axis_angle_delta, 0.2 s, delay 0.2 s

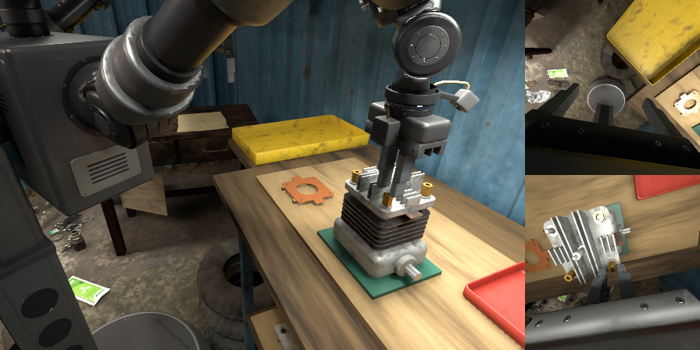R 286 -597 1048, 0 0 -100, -53 -85 0, 20. L 551 48 1102, 0 0 -100, 0 -100 0, 110. Camera -173 -691 1297, 70 53 -48, 61 -79 0

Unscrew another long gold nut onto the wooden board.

right position: 0.0 0.0 -1.7
left position: 0.0 0.0 0.0; rotation: -0.10 0.13 0.99 0.1
